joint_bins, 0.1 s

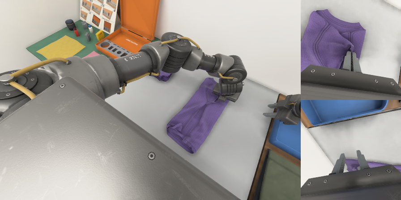R joints 80 38 -89 86 -60 -12 41, 642 -236 110, 33 24 -91, -94 0 -34, 36. L joints 76 -5 -100 57 -55 -27 -31, 651 -50 39, 45 -12 -88, 0 -99 14, 3. Torso joints 769. Base. Camera 105 40 649, 42 31 -86, 59 -81 0

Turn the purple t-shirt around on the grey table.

128 128 128 128 128 128 128 83 128 128 128 128 129 128 128 3 128 128 128 128
